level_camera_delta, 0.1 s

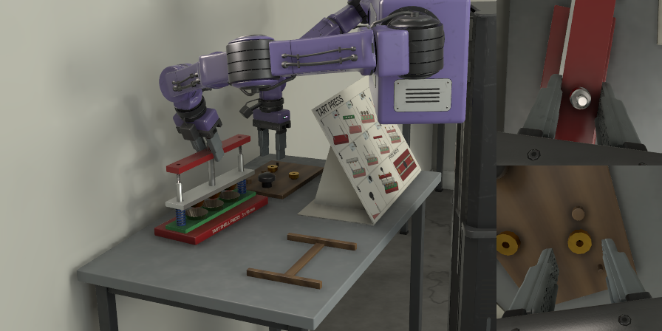R 42 657 2163, 0 100 0, -76 0 65, 46. L -108 555 1846, 25 89 38, 83 0 -55, 36. Base. Camera 723, -1 30 95, 100 4 0

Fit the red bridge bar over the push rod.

R500500500 L500504499500500500465 B500500500
